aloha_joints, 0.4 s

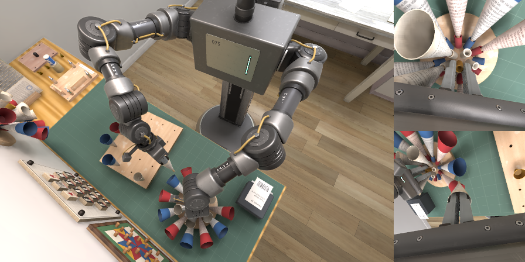R joints 116 15 -117 89 -49 24 4, 594 -50 230, 9 33 -94, -20 -92 -34, 5. L joints 97 1 -126 48 -61 32 54, 675 123 82, 0 -10 -99, -100 -2 0, 14. Torso joints 715. Base. Camera 665 190 925, -32 -25 -91, -49 87 -7
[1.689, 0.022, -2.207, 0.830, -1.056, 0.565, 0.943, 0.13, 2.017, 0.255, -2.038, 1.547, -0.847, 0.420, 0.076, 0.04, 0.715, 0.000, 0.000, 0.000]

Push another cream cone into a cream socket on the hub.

[1.689, 0.023, -2.205, 0.831, -1.059, 0.564, 0.947, 0.09, 1.972, 0.183, -2.104, 1.414, -0.663, 0.440, -0.442, 0.07, 0.715, 0.000, 0.000, 0.000]
